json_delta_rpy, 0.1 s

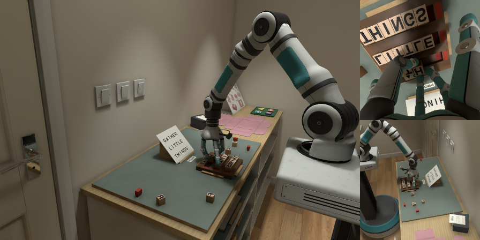R 486 -197 63, -8 9 -99, 95 30 -5, 23, tips 0 -19 147, 106 -35 135, 11 14 146, -13 18 147, -106 -35 135. Base. Camera 131 809 566, 45 -85 -30, -88 -47 3

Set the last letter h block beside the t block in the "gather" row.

{"arm": {"position": {"x": -0.8, "y": -0.1, "z": -2.4}, "rotation": {"roll": 0.3, "pitch": -1.8, "yaw": 0.0}, "grip": 0.05}}
